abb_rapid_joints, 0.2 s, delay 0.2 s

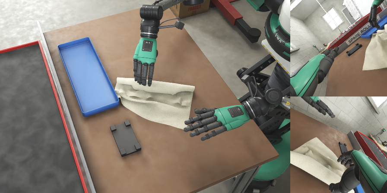R joints 86 31 -58 78 85 -68 -20, 643 -60 83, 6 10 -99, 51 85 11, 68, tips 15 5 124, 21 88 125, 4 89 125, -12 89 122, -27 89 109. L joints 84 78 -76 133 25 -53 71, 557 223 73, 47 -4 -88, -88 7 -47, 29, tips 56 -104 74, 27 -143 97, 4 -154 102, -18 -145 97, -40 -123 85. Torso joints 166. Base. Camera 943 646 948, -23 -57 -79, -93 37 0
T_ROB_R: MoveAbsJ [86.5,31.4,-57.5,78.0,84.8,-68.2,-20.0], vmax, fine, tool0;
T_ROB_R: g_MoveTo 68.3;
T_ROB_R: Set_thumb [14.6,5.2,124.4];
T_ROB_R: Set_index [21.0,88.2,125.2];
T_ROB_R: Set_middle [3.6,88.7,125.4];
T_ROB_R: Set_ring [-12.5,89.1,121.8];
T_ROB_R: Set_little [-27.2,89.0,109.2];
T_ROB_L: MoveAbsJ [83.6,78.5,-75.6,133.0,24.8,-53.3,71.2], vmax, fine, tool0;
T_ROB_L: g_MoveTo 29.4;
T_ROB_L: Set_thumb [55.5,-104.1,74.3];
T_ROB_L: Set_index [26.9,-143.3,97.0];
T_ROB_L: Set_middle [4.5,-153.7,102.2];
T_ROB_L: Set_ring [-17.8,-145.1,97.0];
T_ROB_L: Set_little [-39.9,-123.0,84.8];
Set_torso [166.4];
Set_base [0.0,0.0,0.0];

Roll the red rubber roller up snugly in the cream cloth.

T_ROB_R: MoveAbsJ [82.6,32.0,-58.1,78.9,83.4,-65.0,-21.1], vmax, fine, tool0;
T_ROB_R: g_MoveTo 65.7;
T_ROB_R: Set_thumb [14.7,6.7,124.4];
T_ROB_R: Set_index [21.0,86.1,125.2];
T_ROB_R: Set_middle [3.6,86.7,125.4];
T_ROB_R: Set_ring [-12.5,87.5,121.8];
T_ROB_R: Set_little [-27.2,89.2,109.2];
T_ROB_L: MoveAbsJ [83.5,78.4,-75.7,133.0,24.7,-53.4,71.2], vmax, fine, tool0;
T_ROB_L: g_MoveTo 29.6;
T_ROB_L: Set_thumb [55.4,-104.4,74.3];
T_ROB_L: Set_index [27.0,-143.3,97.1];
T_ROB_L: Set_ring [-17.9,-144.3,97.6];
T_ROB_L: Set_little [-39.9,-122.8,85.2];
Set_base [0.0,0.2,0.0];
